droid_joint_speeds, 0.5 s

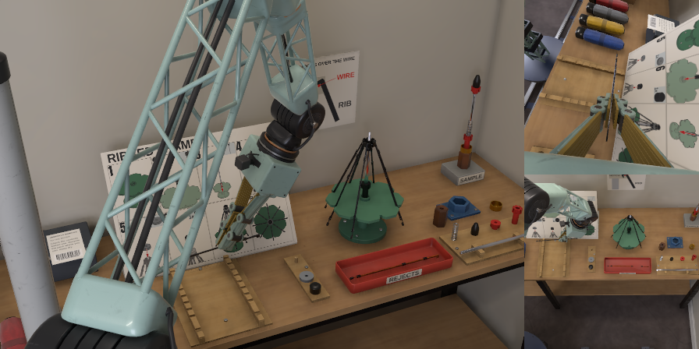R joints -50 53 100 33 48 19, 383 638 97, -47 6 -88, -5 99 10, 3. Torso joints 162. Camera 8 -562 1036, 31 80 -52, 93 -37 -1

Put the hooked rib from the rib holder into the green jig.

[0.32, -0.14, 0.12, 0.34, -0.13, -1.35, 1.00, 0.000]
